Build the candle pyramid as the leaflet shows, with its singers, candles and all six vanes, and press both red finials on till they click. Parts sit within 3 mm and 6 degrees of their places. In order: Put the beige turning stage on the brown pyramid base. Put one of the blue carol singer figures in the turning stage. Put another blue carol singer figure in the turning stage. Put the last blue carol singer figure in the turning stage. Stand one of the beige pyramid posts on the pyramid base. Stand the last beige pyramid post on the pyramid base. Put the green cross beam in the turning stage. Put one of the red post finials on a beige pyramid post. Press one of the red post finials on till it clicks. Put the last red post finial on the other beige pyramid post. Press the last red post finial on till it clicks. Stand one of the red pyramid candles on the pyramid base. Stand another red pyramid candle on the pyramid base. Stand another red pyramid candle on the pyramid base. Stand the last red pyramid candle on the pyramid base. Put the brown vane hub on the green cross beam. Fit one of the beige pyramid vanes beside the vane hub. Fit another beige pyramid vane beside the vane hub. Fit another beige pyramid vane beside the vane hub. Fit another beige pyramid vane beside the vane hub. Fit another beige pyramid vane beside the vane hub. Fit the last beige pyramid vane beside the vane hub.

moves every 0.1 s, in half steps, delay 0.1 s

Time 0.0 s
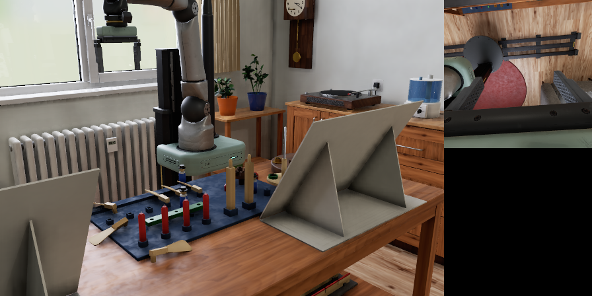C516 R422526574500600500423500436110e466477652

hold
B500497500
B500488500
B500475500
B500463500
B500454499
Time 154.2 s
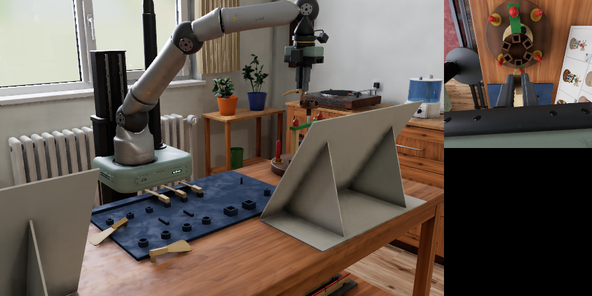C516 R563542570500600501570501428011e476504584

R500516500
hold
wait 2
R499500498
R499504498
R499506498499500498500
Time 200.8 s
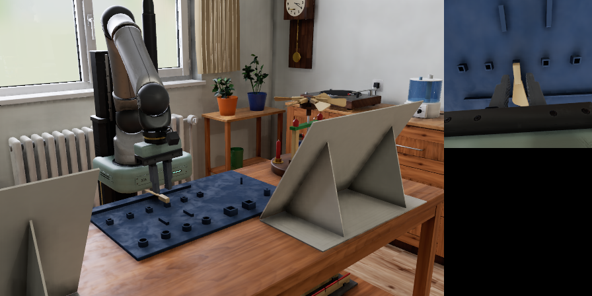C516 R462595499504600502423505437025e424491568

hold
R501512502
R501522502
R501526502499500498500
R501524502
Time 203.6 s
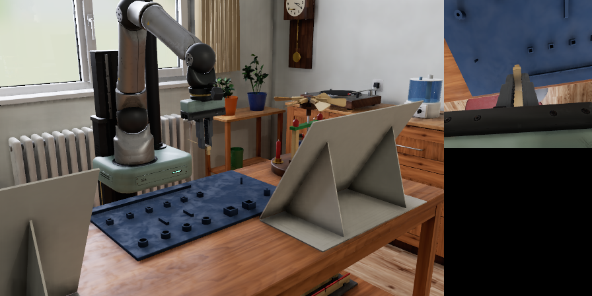C516 R494569525503600502415504447011e434482587

R588438571501514502500
R590442570501514502500e524502507
R591446572503512501500
R589448573503512501500
R594450575501512502500
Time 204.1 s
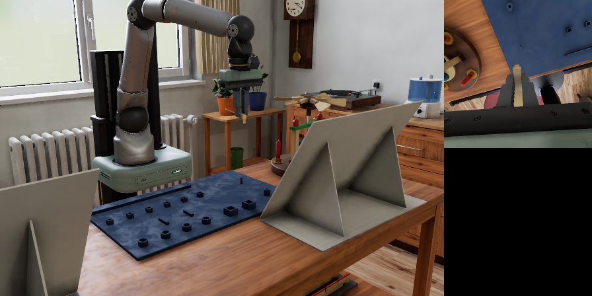C516 R518553545501600503409503458011e442483590

R594454575501512502500
R595460577501512502500
R597466576500512500500
R597472576502512499500
R597480576503510501500
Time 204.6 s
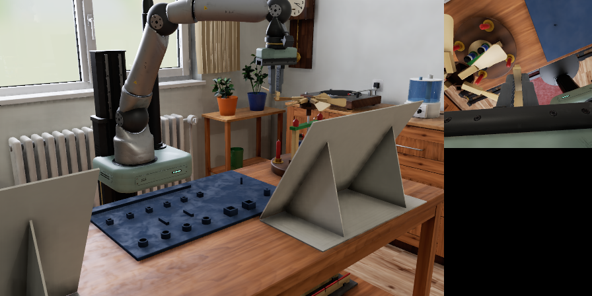C516 R545541566500600504405501470011e461491590

R594490575501508502500
R574504559500506500500
R550514540
R526522519
R511528507500500500500
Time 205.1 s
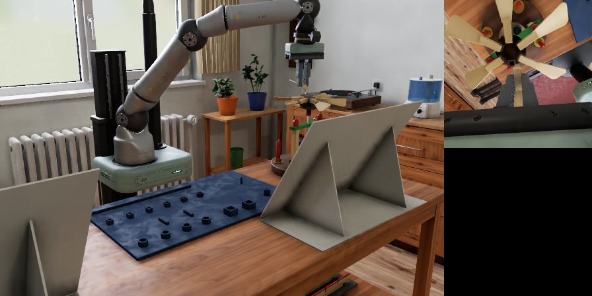C516 R565541582499600504403500475011e478501593

R500518500
hold
hold
hold
hold
R500504500
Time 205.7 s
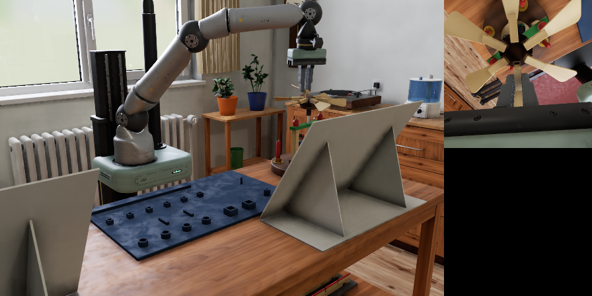C516 R566544582499600504403500475011e478501593

R500506500499500498500
R500506500
R500506500
R500508500
R500508500
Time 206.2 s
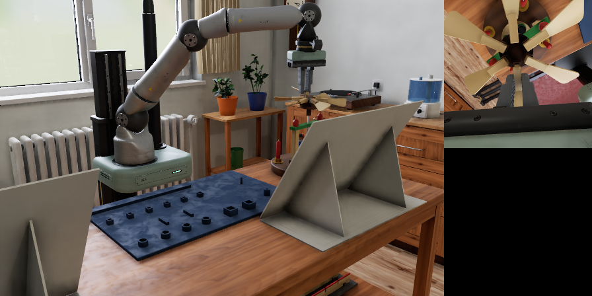C516 R566546583500600504403501475011e477500593

R500506500
R500508500497500499500
R501508502496500499500
R499508504494500500500
R501510504
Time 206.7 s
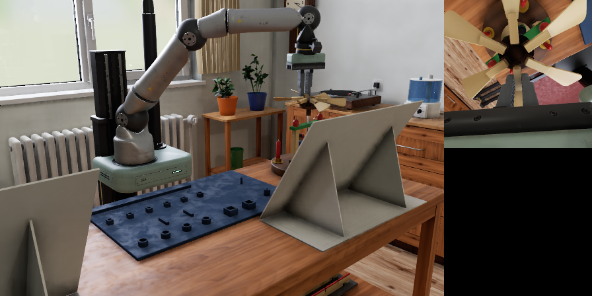C516 R566548583500600501403501475011e476499594

R499508503497500499500e494498496
R500506500497500499500
R500500500
hold
hold
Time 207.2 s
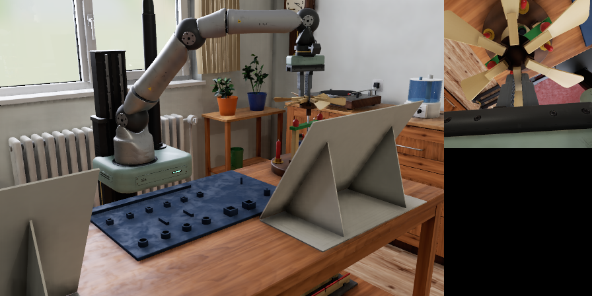C516 R566549583501600499403501475011e475499594

R500500500500500500511
hold
hold
hold
hold
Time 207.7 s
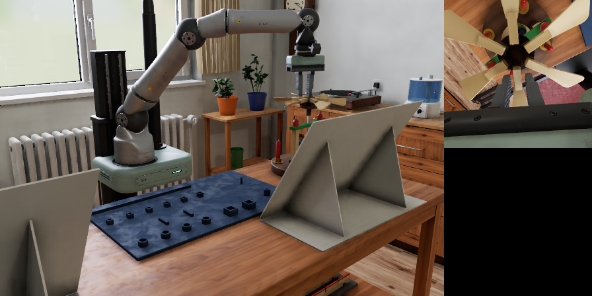C516 R566549583501600499403501475022e475499594

hold
hold
hold
R500486500
R496472499500500500511
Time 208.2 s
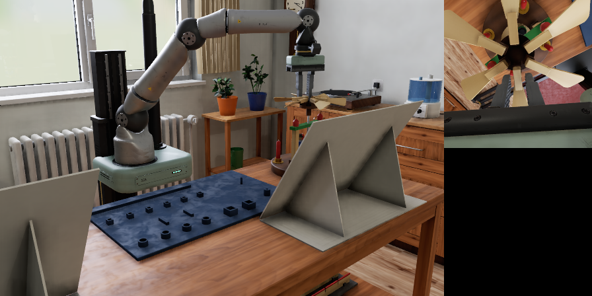C516 R566547583501600499403501475022e476499594

R481456494
R464444487500500500540
R445426488501500502540
R433414492501500502540
R443426495501500502537
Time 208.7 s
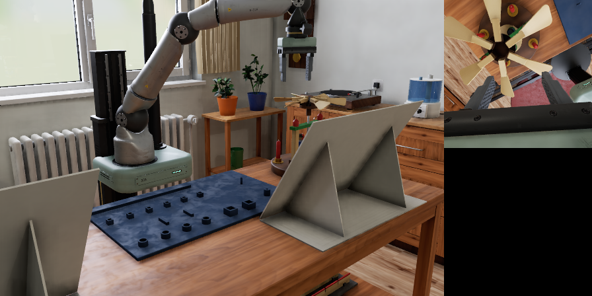C516 R554530581501600499403501475102e467492595

R463450498
R485478499
hold
hold
hold
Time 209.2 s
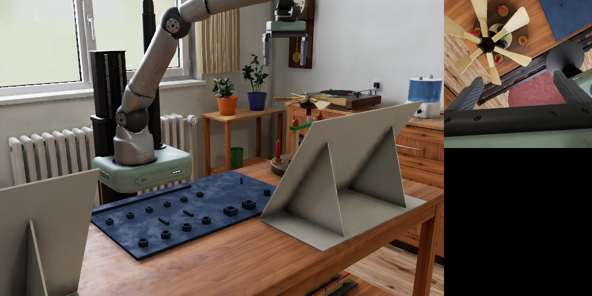C516 R549524581500600500403500475110e464490596

hold
hold
R500500500
hold
hold
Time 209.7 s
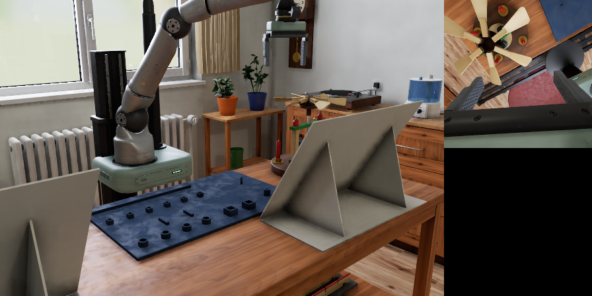C516 R549524581500600500403500475110e464490596

hold
hold
hold
hold
hold
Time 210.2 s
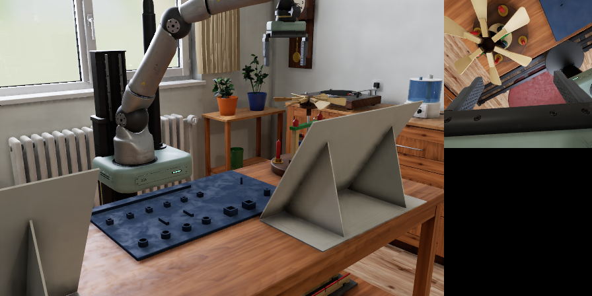C516 R549524581500600500403500475110e464490596

done
